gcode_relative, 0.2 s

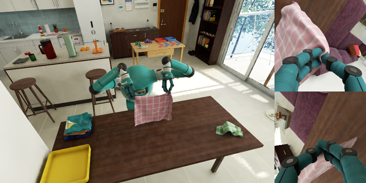R 552 -133 343, 65 20 -73, -58 -49 -65, 0, tips 0 -3 144, 12 2 146, -12 7 146. L 548 134 345, 66 -14 -74, 69 49 53, 0, tips 0 8 146, 12 -5 147, -12 -5 146. Base. Camera 1347 -244 959, -81 14 -58, 21 98 -5

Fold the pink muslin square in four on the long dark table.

T1 G91 G1 X0.3 Y-0.2 Z0.1 A-5.1 B-1.3 C5.3 S0.0
T2 G91 G1 X0.7 Y1.3 Z0.3
